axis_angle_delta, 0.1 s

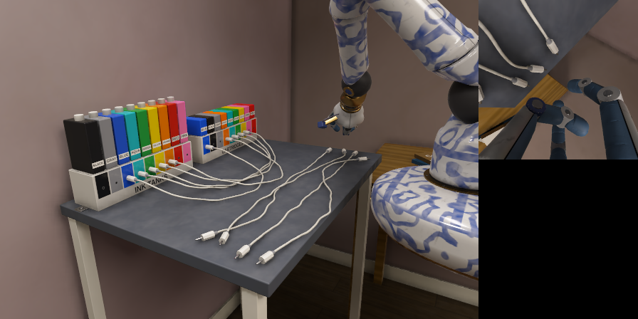R 419 -277 77, 33 -65 -69, 31 -62 73, 34, tips 0 28 102, 20 12 147, -20 12 147. Base. Camera 36 803 352, 57 -76 -31, -81 -59 -4

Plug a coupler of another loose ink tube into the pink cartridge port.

position: -0.3 -0.4 -0.3; rotation: -0.34 0.49 -0.80 0.2; gripper: 3.3; index: 0.0 0.0 0.0; middle: 0.0 0.0 0.0
base: 0.0 0.0 0.0
